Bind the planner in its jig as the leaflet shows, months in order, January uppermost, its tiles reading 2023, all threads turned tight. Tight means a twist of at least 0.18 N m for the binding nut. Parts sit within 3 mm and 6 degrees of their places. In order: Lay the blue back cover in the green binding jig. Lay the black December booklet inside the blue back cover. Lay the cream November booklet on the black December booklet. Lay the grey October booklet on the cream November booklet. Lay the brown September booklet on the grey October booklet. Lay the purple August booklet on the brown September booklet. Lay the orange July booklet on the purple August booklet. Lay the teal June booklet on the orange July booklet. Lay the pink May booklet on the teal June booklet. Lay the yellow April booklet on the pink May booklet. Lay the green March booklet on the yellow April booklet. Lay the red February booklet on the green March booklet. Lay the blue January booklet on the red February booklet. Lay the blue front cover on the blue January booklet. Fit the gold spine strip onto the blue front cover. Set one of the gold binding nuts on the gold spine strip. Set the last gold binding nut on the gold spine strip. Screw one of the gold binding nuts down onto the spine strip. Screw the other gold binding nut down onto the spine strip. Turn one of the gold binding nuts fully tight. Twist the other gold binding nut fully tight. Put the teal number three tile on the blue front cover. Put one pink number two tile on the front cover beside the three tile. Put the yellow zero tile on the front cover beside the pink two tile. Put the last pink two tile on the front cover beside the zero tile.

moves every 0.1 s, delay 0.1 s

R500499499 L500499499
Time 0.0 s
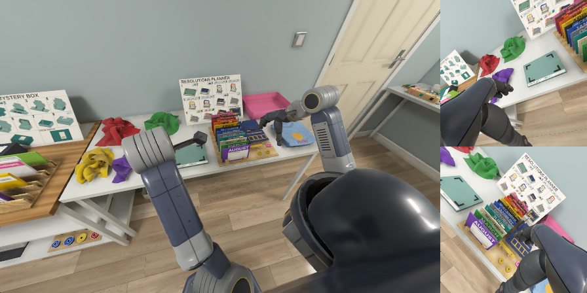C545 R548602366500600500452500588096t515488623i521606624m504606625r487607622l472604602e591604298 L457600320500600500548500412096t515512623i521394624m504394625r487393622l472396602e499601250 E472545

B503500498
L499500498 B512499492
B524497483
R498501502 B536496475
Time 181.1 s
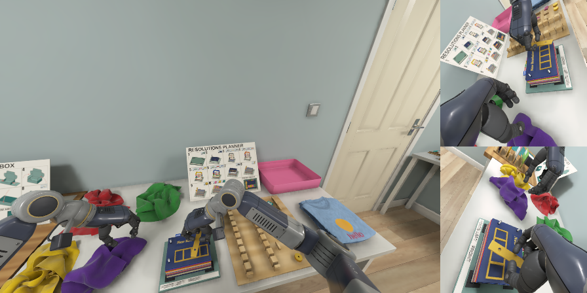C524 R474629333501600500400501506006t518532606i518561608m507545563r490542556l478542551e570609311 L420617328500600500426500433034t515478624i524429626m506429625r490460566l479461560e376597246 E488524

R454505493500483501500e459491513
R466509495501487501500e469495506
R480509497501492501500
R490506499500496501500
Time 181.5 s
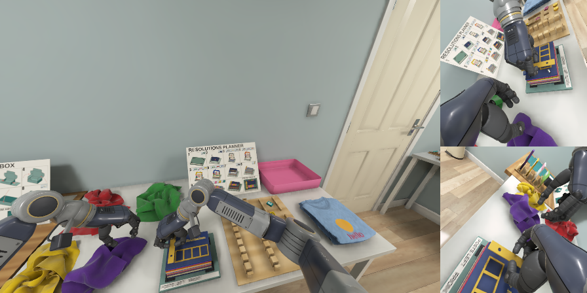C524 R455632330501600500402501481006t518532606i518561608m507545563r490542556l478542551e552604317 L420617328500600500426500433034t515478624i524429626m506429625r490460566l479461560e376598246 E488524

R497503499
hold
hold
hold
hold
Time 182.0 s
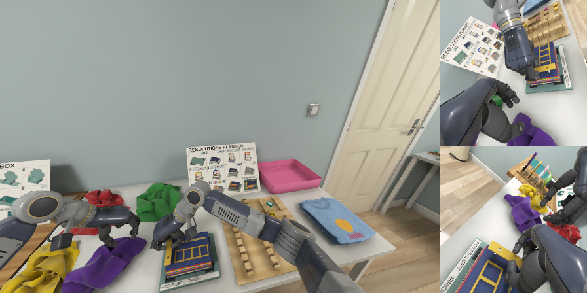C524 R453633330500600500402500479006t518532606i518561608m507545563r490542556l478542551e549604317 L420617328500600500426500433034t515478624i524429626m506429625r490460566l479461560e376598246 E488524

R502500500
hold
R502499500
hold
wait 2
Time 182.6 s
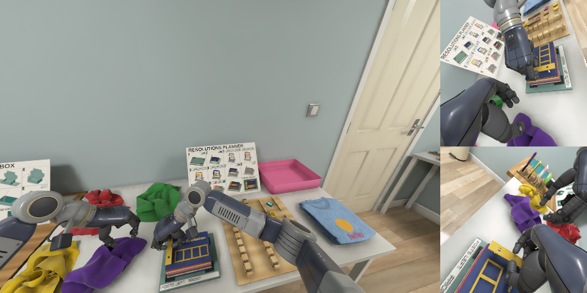C524 R454633330500600500402500479006t518532606i518561608m507545563r490542556l478542551e549605317 L420617328500600500426500433034t515478624i524429626m506429625r490460566l479461560e376598246 E488524

R501502499500500502500
R500504499499501503500
R500504500498501503500
R501503500
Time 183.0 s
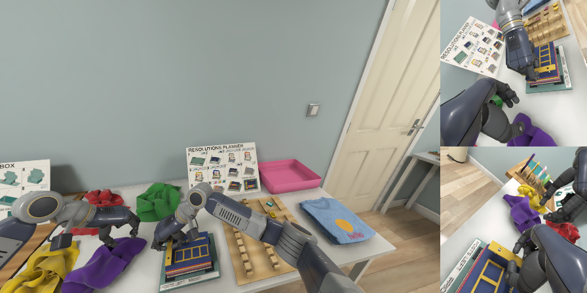C524 R453635330497600499402497480006t518532606i518561608m507545563r490542556l478542551e550606316 L420617328500600500426500433034t515478624i524429626m506429625r490460566l479461560e376598246 E488524

R501504499
R501505499
R501506499
R501507500
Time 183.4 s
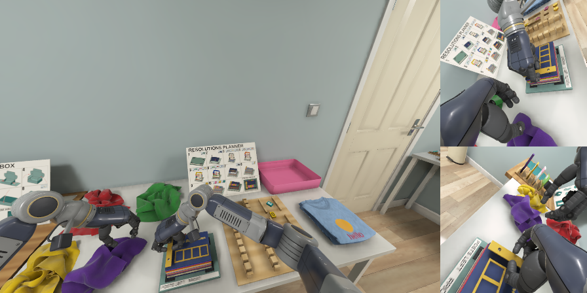C524 R453637330496600498402496480006t518532606i518561608m507545563r490542556l478542551e550608315 L420617328500600500426500433034t515478624i524429626m506429625r490460566l479461560e376598246 E488524

R501506500
R501504499
R501502499
hold
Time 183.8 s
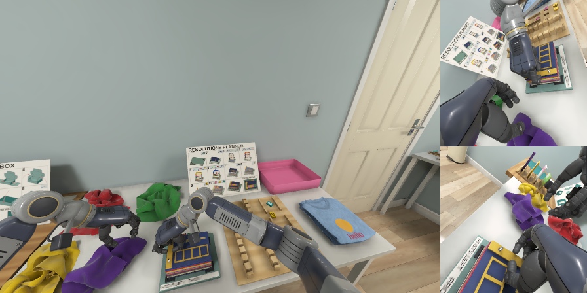C524 R453639330496600498402496480006t518532606i518561608m507545563r490542556l478542551e550609315 L420617328500600500426500433034t515478624i524429626m506429625r490460566l479461560e376598246 E488524

hold
Rt500502499i500497499
Rt500499500i500499500
Rt500498500i500502500
Rt500497500i500503500
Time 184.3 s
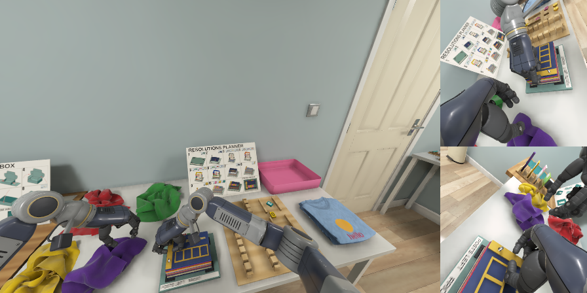C524 R453639330496600498402496480006t518532606i518561609m507545563r490542556l478542551e550609315 L420617328500600500426500433034t515478624i524429626m506429625r490460566l479461560e376598246 E488524

Rt500495502i500505500
Rt499493502i499506500m500499503r500499502l500499501
Rt499493502m500499506r500498506l501497503
Rt499494501r500500505l500499504
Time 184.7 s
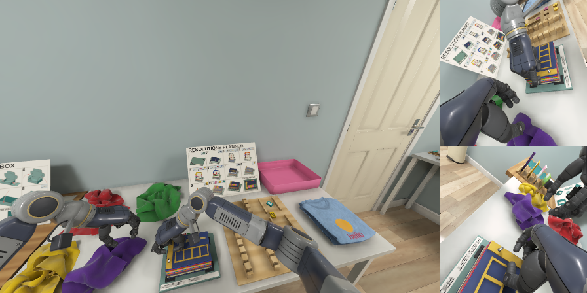C524 R453639330496600498402496480012t518528607i518565608m507545563r490542556l478542551e550609315 L420617328500600500426500433034t515478624i524429626m506429625r490460566l479461560e376598246 E488524

Rt500495499i500501499m500500506r500499503l500499503
Rm500500505r500500502l500499506
Rt500498500m500499505r500500502
R501498499t500499500r500500502
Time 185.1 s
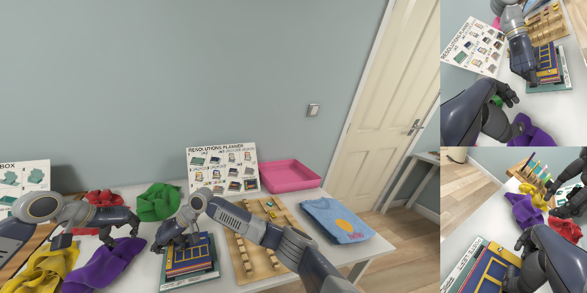C524 R453639330497600498402496480019t517523606i517568608m507544571r490540561l478540556e550609315 L420617328500600500426500433034t515478624i524429626m506429625r490460566l479461560e376598246 E488524

R502493499t500500499r500500502
R502487500t500501500r500500502
R505481501t500503500r500500502
R511477501r500500502
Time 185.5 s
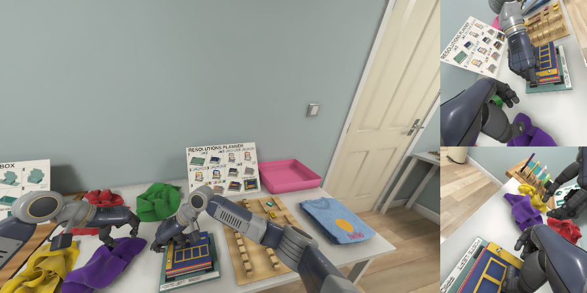C524 R454636330496600498402496480018t517523606i517568607m507543574r490541564l478539559e551607316 L420617328500600500426500433034t515478624i524429626m506429625r490460566l479461560e376598246 E488524

R515478502
R514483502e509492504
R509490501
R504496499
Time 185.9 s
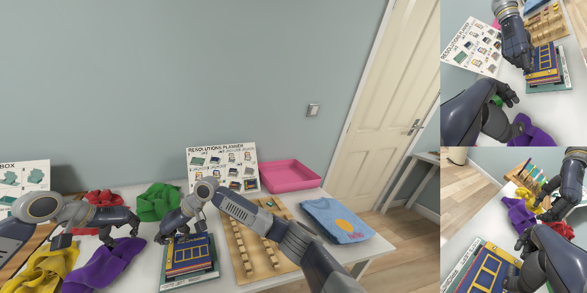C524 R459628331496600498402496480016t517525606i517568607m507543574r490540566l478539559e554604317 L420617328500600500426500433034t515478624i524429626m506429625r490460566l479461560e376597246 E488524

hold
hold
Rt500501501i500500501
Rt500499503i499504506
Rt501489514i498515515
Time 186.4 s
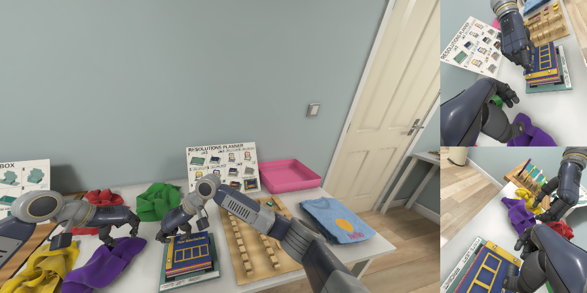C524 R460627331496600498402496480016t517525606i517568608m507543574r490540566l478539559e554604317 L420617328500600500426500433034t515478624i524429626m506429625r490460566l479461560e376597246 E488524

Rt502475518i498529516
Rt501469514i499531509
Rt500473504
Rt497485499i501509499
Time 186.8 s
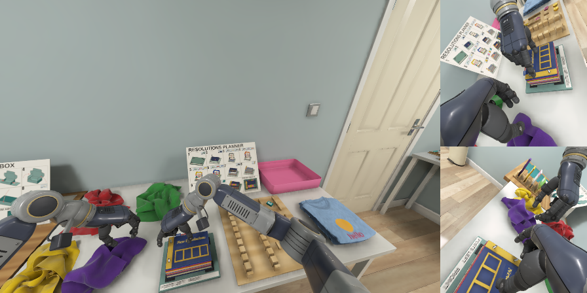C524 R459627331496600498402496480059t519498625i515601625m507543574r490540566l478539559e554604317 L420617328500600500426500433034t515478624i524429626m506429625r490460566l479461560e376597246 E488524

hold
Rt497498499i500501500
R505499500500501500500t499507501i500496501
R522500500500506500500t499514501i499489501
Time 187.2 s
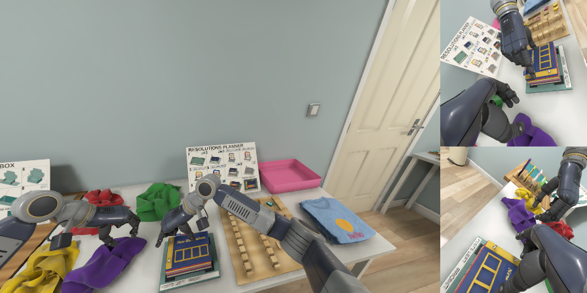C524 R460627331496600498402496480071t516489623i515605624m507543574r490540566l478539559e554604317 L420617328500600500426500433034t515478624i524429626m506429625r490460566l479461560e376597246 E488524

R541502500500511500500t500515501i500488501
R553503499500512500500t500512500i500486500e544515479
R558504499500512499500t500512500i500488500e545514474
R559504500500512499500t500514500i500487500e542515470
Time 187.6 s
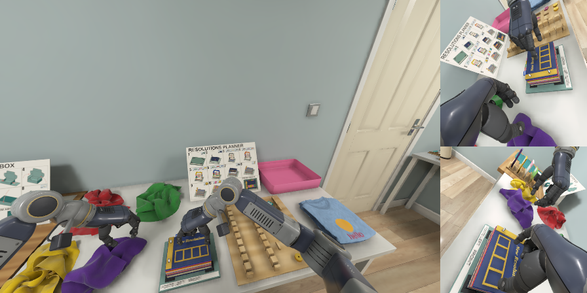C524 R478628332496600499400496496046t515505624i515590625m507543574r490540566l478539559e568609311 L420617328500600500426500433034t515478624i524429626m506429625r490460566l479461560e376598246 E488524

R559505500500512499500t500514500i500487500e539515466
R559505499500512499500t500511500i500488500e535514463
R559505500500512499500t500501500i500497500e531512460
R560505500500511498500t500499500i500498500
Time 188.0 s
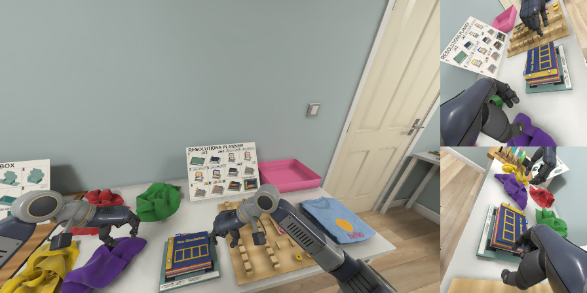C524 R504630332496600500401497515024t515520625i515574625m507543574r490540566l478539559e586616295 L420617328500600500426500433034t515478624i524429626m506429625r490460566l479461560e376597246 E488524

R560505500500511498500
R560505500499512499500t500504499i500494499m500500499r500500499l501501499
R560505500499512499500t500503500i500497500m499500500r500499500l501500500e514506462
R559505500500511498500t500503500i500498500r499500500e512503465
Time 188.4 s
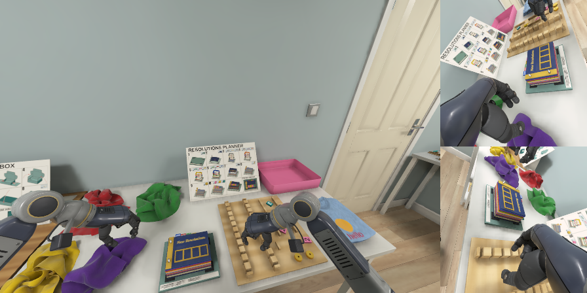C524 R530633332498600500406498533023t515520624i515572625m507543574r490540566l479539559e595622276 L420617328500600500426500433034t515478624i524429626m506429625r490460566l479461560e376597246 E488524

R559506500500511498500t500507499i501495499m500500498r500500498l500500499e509502468
R556506500500511499500t500501500i500499500m500500501r500501500l500500501e506502472
R551507500499510499500t500505499i500495499m500500499r500500499l500500499e504501477
R543508500499507499500t499497501i499503501m500501502r500500501l500500501e502500483
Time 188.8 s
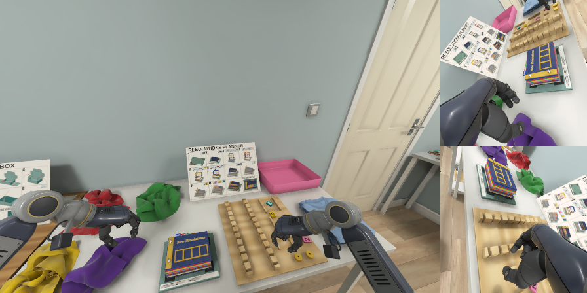C524 R555635333499600500413499548017t515524624i516569625m506543573r490540565l479539559e599623261 L420617328500600500426500433034t515478624i524429626m506429625r490460566l479461560e376597246 E488524

R536509500500504499500r500500501e501500487
R525508499500503499500r500500501e501500492
R515505499t500499500
R507502499
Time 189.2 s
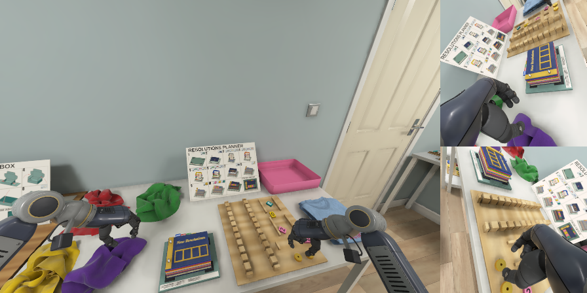C524 R569639333500600500416500554021t515522625i515571625m506544574r490540566l479539560e599624255 L420617328500600500426500433034t515478624i524429626m506429625r490460566l479461560e375598246 E488524

hold
hold
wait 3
R499499500
hold
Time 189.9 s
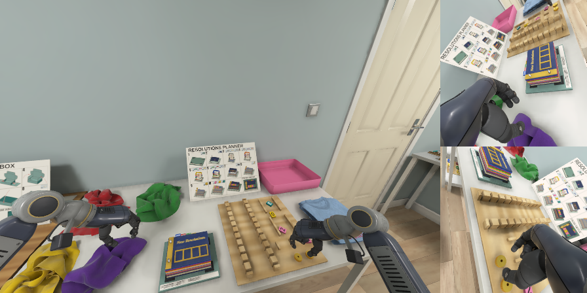C524 R570640333500600500416500554021t515522624i515572625m506544574r490540566l478539560e600624254 L420617328500600500426500433034t515478624i524429626m506429625r490460566l479461560e376597246 E488524

R499500499
hold
hold
R500507499
R499516498
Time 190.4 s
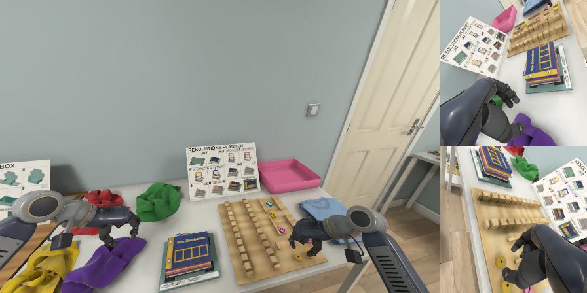C524 R570640333500600500416500554021t515522624i515572625m506544574r490540566l478539560e599624255 L420617328500600500426500433034t515478624i524429626m506429625r490460566l479461560e376597246 E488524

R499518498
R500516499
R500513499
R500510499t500505500i500496500
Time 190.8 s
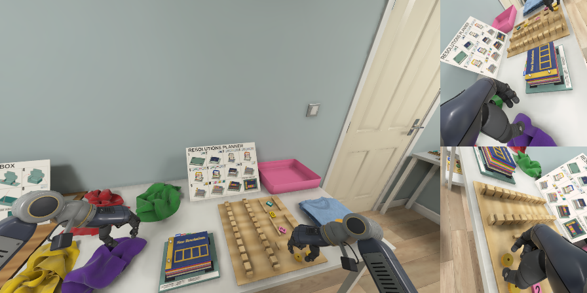C524 R570648333500600500416500554021t515522624i515572625m506544574r490540566l478539560e596627252 L420617328500600500426500433034t515478624i524429626m506429625r490460566l479461560e376597246 E488524

R500505499t500506500i500495500
R500502499i500495500
Rt500505500i500494500
Rt500502499i500497499
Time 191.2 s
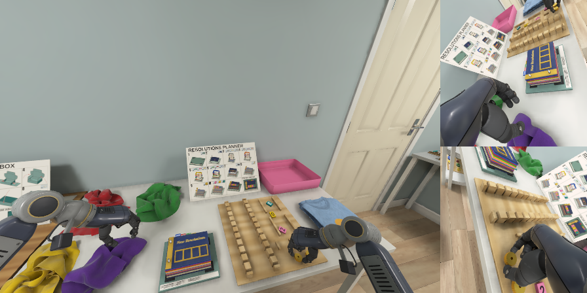C524 R570650333500600500416500554013t515528625i515567626m506544574r490540566l478539560e595628251 L420617328500600500426500433034t515478624i524429626m506429625r490460566l479461560e376597246 E488524

Rt501506498i501493498m500500498r500500498l500500498
Rt501507498i501493498m500500497r500500497l501500497
hold
Rm500500497r500500497l501501497
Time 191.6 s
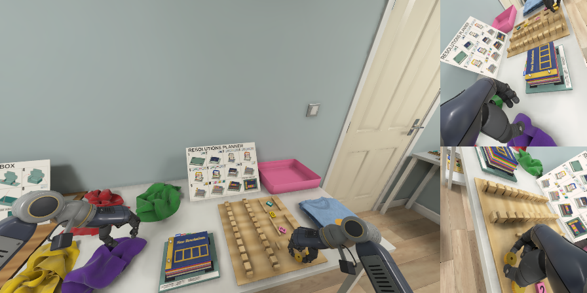C524 R570650333500600500416500554012t515529624i515565625m506544572r490540564l479539557e594628251 L420617328500600500426500433034t515478624i524429626m506429625r490460566l479461560e376597246 E488524

Rm500500497r500500497
R500499499m500500497l500500498
R500497499m500500497r500500497l500500498
R500494499
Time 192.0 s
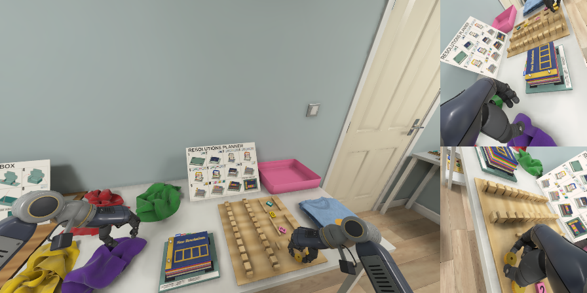C524 R570650333500600500416500554011t515529624i515566625m506544569r490540561l479540555e594628251 L420617328500600500426500433034t515478624i524429626m506429625r490460566l479461560e376597246 E488524

R499486499m500500497r500501498l500501498
R496479499e510491506
R487473498500498500500e511489510
R475470497500496500500m500500498r500501499l500501499e510490515
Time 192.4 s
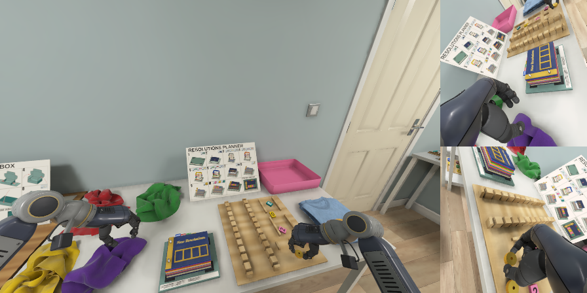C524 R568643333500600500416500554011t515529624i515566625m507544566r490541558l478540553e597626253 L420617328500600500426500433034t515478624i524429626m506429625r490460566l479461560e376597246 E488524

R461471496500495500500e507492520
R449475495500494500500e503493526
R442482494500493500500e499494530
R439488494500493501500e495496532
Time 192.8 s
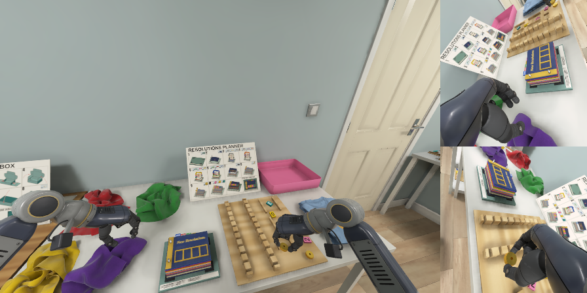C524 R549631331501600500411501546011t515529624i515566625m507544564r490542558l478541552e600622262 L420617328500600500426500433034t515478624i524429626m506429625r490460566l479461560e376597246 E488524

R438494493500493501500e490497535
R437498493500493500500e486497537
R436499494501493501500e482496540
R436499494501493501500e477494542
